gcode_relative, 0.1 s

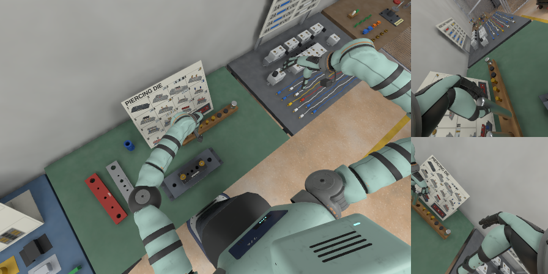R 377 -441 1303, 0 0 -100, 100 0 0, 81, tips 13 -10 103, 20 89 104, 5 90 105. L 523 -130 1028, 1 0 -100, -40 92 0, 14, tips 13 -26 104, 20 -53 105, 5 -53 105. Base. Camera 243 118 1844, 24 -28 -93, -61 -79 8

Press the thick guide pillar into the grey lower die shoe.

T2 G91 G1 X-16.9 Y2.5 Z2.9 A-0.2 B-0.1 C-3.8 S0.0
